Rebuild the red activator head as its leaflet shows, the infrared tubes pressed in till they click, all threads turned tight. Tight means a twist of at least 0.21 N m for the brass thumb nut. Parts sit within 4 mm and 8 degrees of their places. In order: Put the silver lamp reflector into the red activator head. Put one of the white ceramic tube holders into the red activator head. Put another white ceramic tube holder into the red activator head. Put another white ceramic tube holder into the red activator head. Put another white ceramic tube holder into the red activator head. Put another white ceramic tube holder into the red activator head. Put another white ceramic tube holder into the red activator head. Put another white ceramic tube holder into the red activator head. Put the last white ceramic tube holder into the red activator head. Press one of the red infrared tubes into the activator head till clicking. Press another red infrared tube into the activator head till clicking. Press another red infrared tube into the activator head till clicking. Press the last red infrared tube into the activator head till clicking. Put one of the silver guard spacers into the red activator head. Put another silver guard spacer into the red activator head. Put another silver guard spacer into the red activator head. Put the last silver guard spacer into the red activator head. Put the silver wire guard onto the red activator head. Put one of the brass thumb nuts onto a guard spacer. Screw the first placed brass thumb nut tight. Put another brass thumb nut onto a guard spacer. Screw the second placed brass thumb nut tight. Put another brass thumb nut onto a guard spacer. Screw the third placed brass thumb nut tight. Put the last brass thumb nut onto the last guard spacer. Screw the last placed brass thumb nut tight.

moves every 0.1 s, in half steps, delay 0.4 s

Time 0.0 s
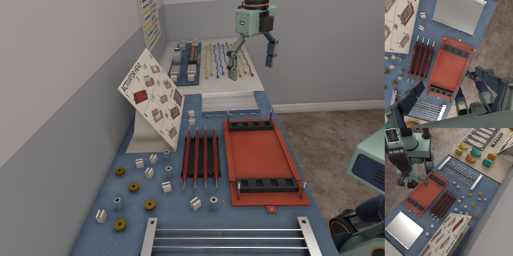C535 R543575428500600501584500554138e601464376

hold
B500500503
B501499510
B503498519
B504498529
B505497539
B505497549
B506496556
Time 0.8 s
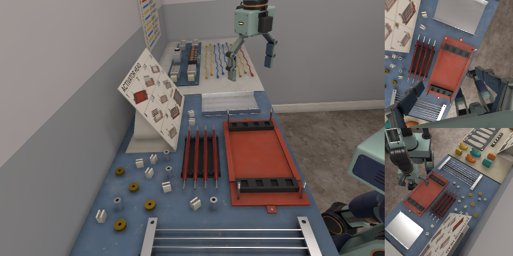C535 R541574426500600501583500556138e600464376

B508496562
B509495567
B509495573
B509494576
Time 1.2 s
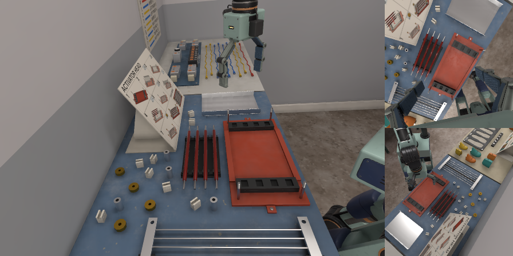C535 R532574418500600501575500566138e598464375

B509494579
B510495581
B510495579
B510495579
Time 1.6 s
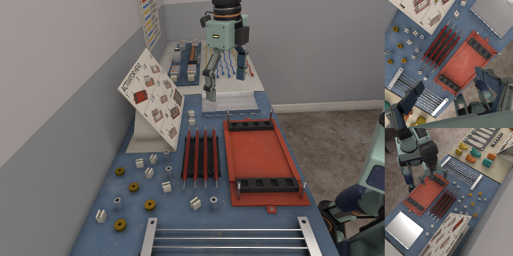C535 R519575400500600501560500580138e593464373

B509495575
B509495572
B508495567
B507495561
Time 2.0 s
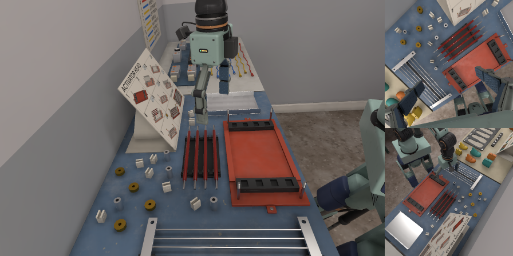C535 R509575377500600501539500592138e587464368

B506496553
B506497546
B505497537
B503498528
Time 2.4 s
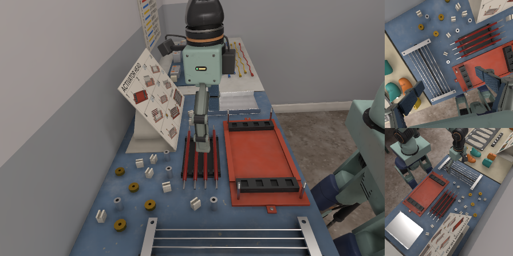C535 R506575353500600501516500599138e583464362

B502499518
B501500509
hold
hold
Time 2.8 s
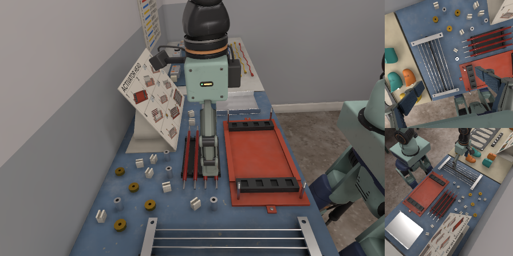C535 R506575342499600500505500600138e582464360

R502486507500500500495
R503474520500500500488
R510474551
R516480584500500500490
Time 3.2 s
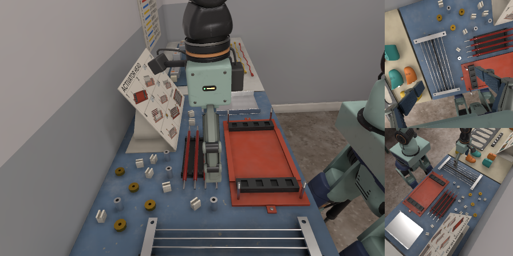C535 R506575340499600500503500600138e582464358

R518488602
R521494605500500500485
R521496609
R519496609501500498484
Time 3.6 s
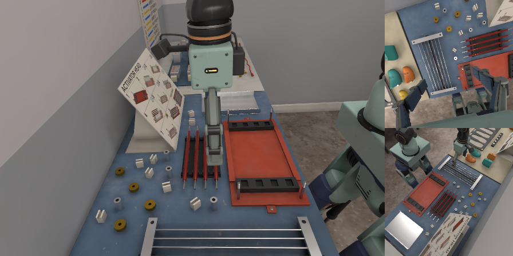C535 R508569350499600500503500600121e587462362

R521496609
R519496609501500498484
R521496609
R519496609502500501484
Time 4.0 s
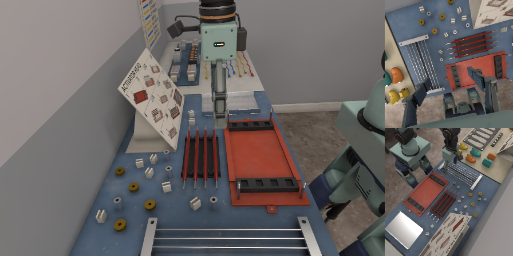C535 R513568374499600500503500600100e592460367

R519496609
R519496609502500501484
R521496611
R521496609503500499485
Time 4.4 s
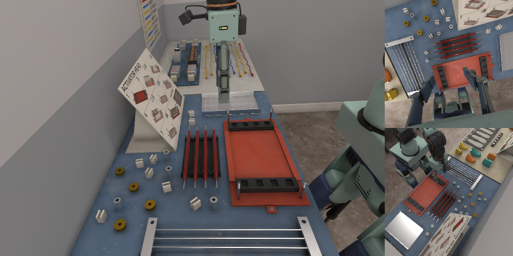C535 R517568395500600499502501600083e593460370

R520496607
R518496606500502500485
R519496611
R521498611502500501484
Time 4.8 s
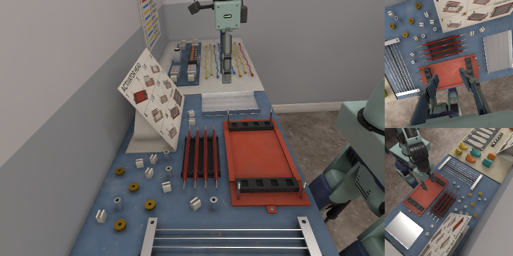C535 R522566419499600499502501600061e590461374

R521498609
R520500607503500499489
R518520602
R515546588502500501496
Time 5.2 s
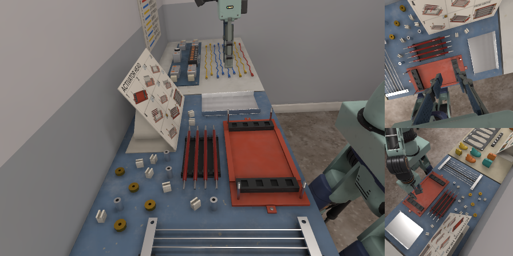C535 R527566443500600499503501600040e584464382

R513574565
R509594542
R505606526
R502610518502500501496
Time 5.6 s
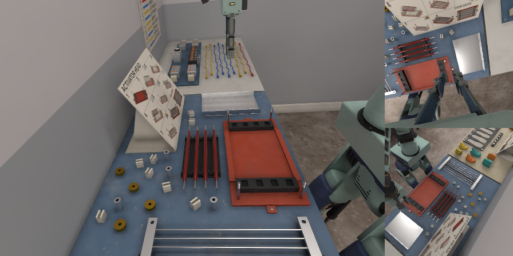C535 R532570468500600499502501600022e575472397

R502612512
R500610504
R499596502
R500576500
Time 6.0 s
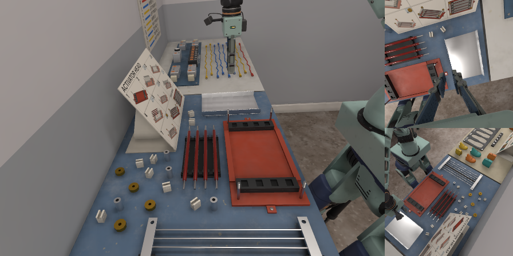C535 R533589475500600499502501600020e570478405

R500564500e479530515
R500552500
R500530500
R501508498
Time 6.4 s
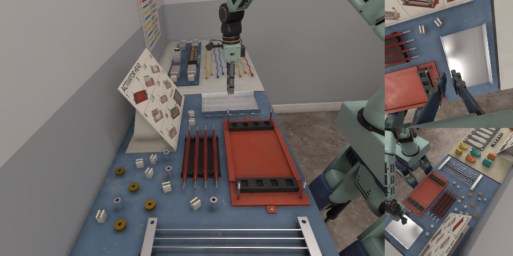C535 R533611476500600500502500600018e565487413

hold
hold
hold
hold
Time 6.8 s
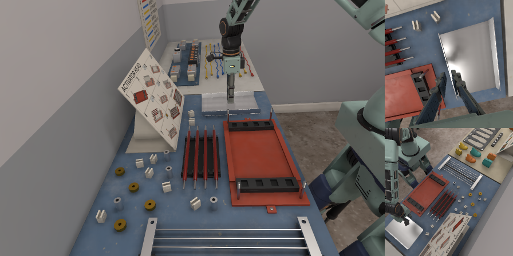C535 R533620476500600500502500600018e561493416

R499514502
R501532503
R504550501
R504560501
R502552501500502500500
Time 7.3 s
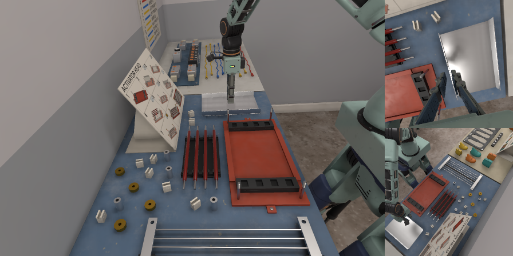C535 R533620476500600500502500600018e561493416

R500538500
R498518499500500500500
R500506500
hold
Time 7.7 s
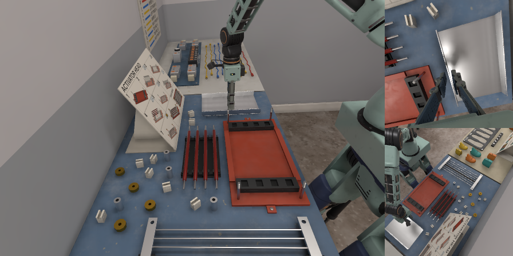C535 R534631477500600500502500600018e559500420

R500500500500500500482
hold
hold
hold
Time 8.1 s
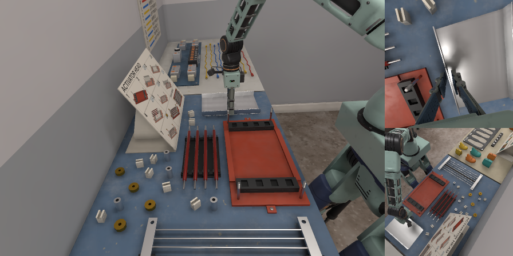C535 R534635477500600500503500600018e558502421

hold
hold
hold
hold
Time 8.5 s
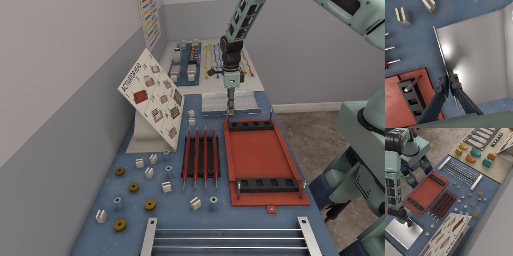C535 R534635476500600500503500600003e558502421

R500482500
R500462500
R501436498500502500500
R500418496503504499500
R497404481503512499500
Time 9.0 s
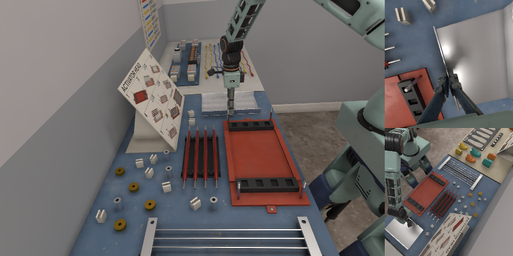C535 R534635476500600500503500600003e558502421

R495406468502520501500
R495438457502528501500
R496470451503534499500
R493492446501534498500
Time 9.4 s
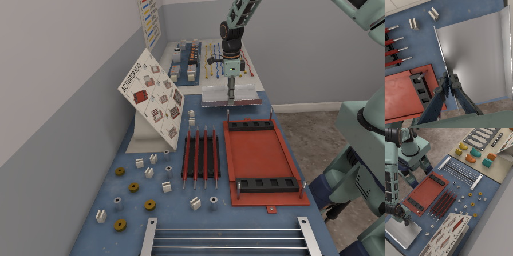C535 R534620475500600499506501600003e561494417

R493496446501534498500
R495498447503536499500
R495498447502536501500
R493498446503534499500
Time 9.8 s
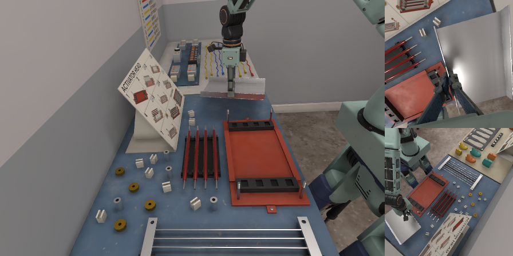C535 R532609466500600499528501596003e563484406

R495498447501534498500e488490454
R493498446501536498500
R493498446501536498500
R495498447501534498500
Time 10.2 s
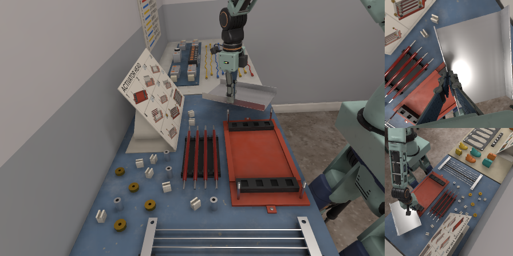C535 R531609452499600500556501583003e562480396

R495498447501536498500
R493498446503536499500
R493498446501534496500
R495498447501534496500
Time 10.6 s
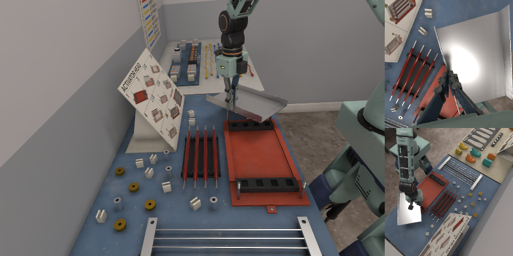C535 R529609442500600499575501566003e560478389

R495498447501534498500
R495498447501534498500
R494498444501536498500
R493504446501536498500
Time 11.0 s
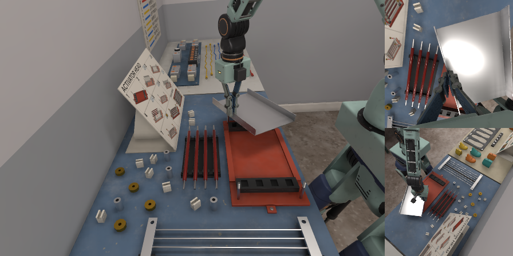C535 R528610429500600500592500540003e560475378

R495512448500534496500
R495538457500528496500
R496560466501520498500
R501558481501512498500
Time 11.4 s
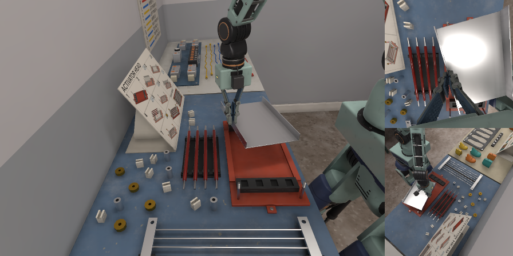C535 R526610417499600500599501513003e561474370

R503540493
R500518500
hold
R500498500
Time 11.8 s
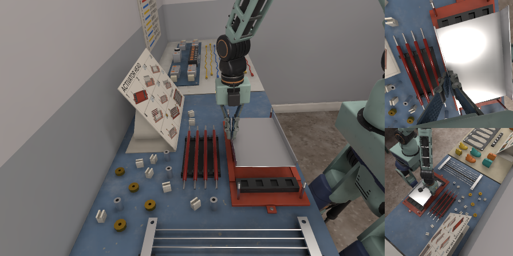C535 R525620410500600500600500497003e556477367

hold
R502498501499500497500
R502502501500500496500
R504506501499500491500
R504514500500500489500
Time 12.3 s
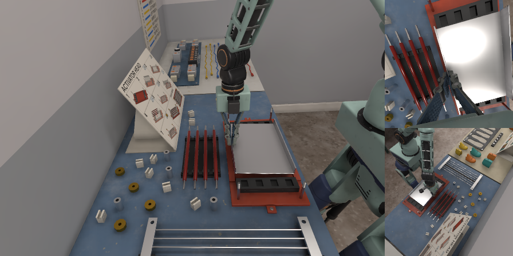C535 R525624409500600500600500496003e553480369

R503520499
R503526499501500496500
R502528501
R503526499
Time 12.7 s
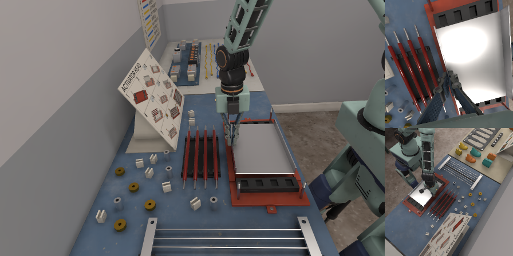C535 R526625409503600500600497496003e550483368

R500520500
hold
R500502500
hold
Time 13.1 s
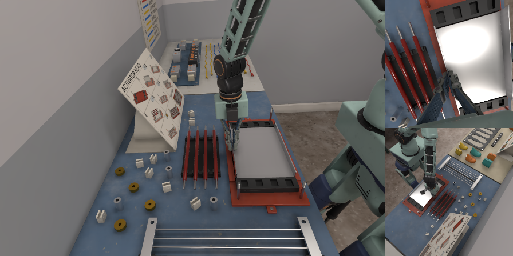C535 R526631409505600500600495496003e546487370

hold
R501504498500500500510
R501504498500500500508
hold
hold
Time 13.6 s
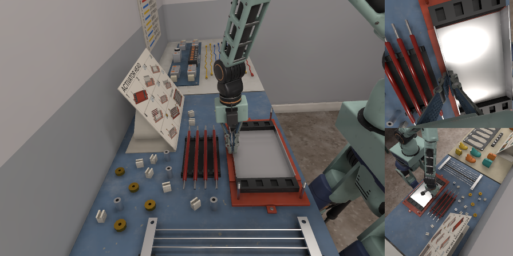C535 R526633409505600500600495496003e546487370

R499494502
R499478502
R492464488496496499503
R478458463493486497500e516482470
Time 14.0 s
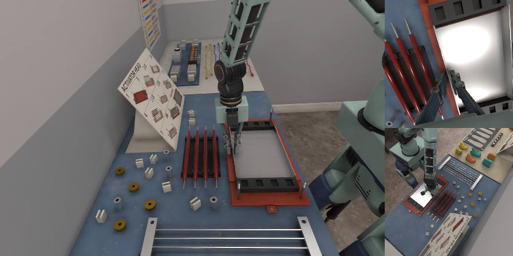C535 R526633409504600500600496496014e546487371

R463468442488478497506e509490467
R455484429486472497500
R451494423484468496503
R449498422483466495500
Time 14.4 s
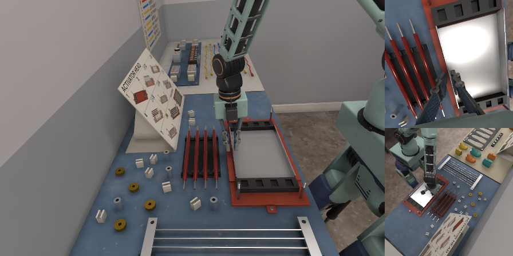C535 R525628407505600498600495499017e548485369

R449498422482468497504
R449498422484468498500
R448498419484468498503
R450498420482468497500
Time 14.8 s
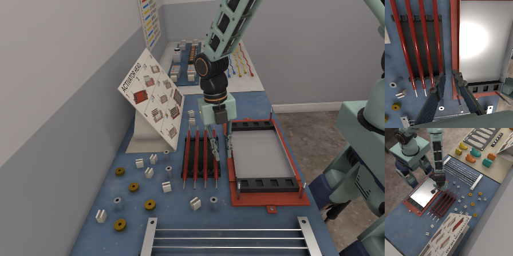C535 R514624390510599488597493525024e547486362

R451500423482468497500
R453502428484470498500
R463508442487476499504
R476516463491486501500
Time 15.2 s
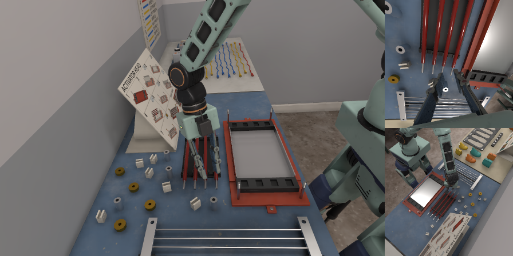C535 R504624374515597481589495545031e544489360

R488516480494494500500
R495508496497498501500
hold
hold
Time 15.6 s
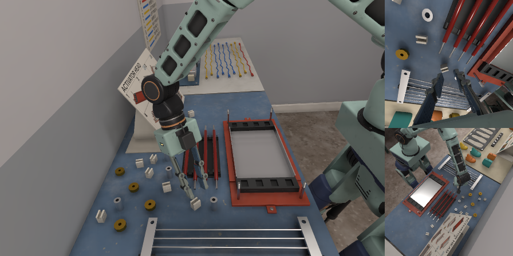C535 R494625360522594474577499563035e538498358

hold
R500514500
R500528500
R500534500
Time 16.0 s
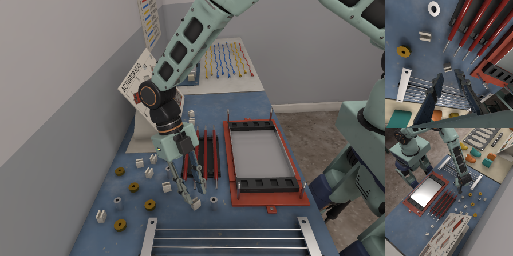C535 R494626359522594474577500564035e537499359

R498532499
R500520500
hold
hold
